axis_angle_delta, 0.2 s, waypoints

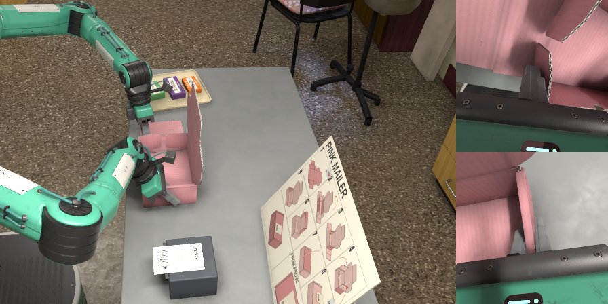R 613 -161 823, 57 -2 -82, -3 -100 0, 9. L 560 83 836, 9 -26 -96, 15 -95 27, 0. Base. Camera 512 -1129 1847, 18 73 -66, 98 -20 5

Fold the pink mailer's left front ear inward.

right position: 0.1 0.0 -0.6; rotation: 0.31 -0.87 0.37 1.7; gripper: 0.9
left position: 0.5 -3.3 0.1; rotation: -0.23 -0.79 0.57 0.3; gripper: 0.0
base: 0.0 0.0 0.0
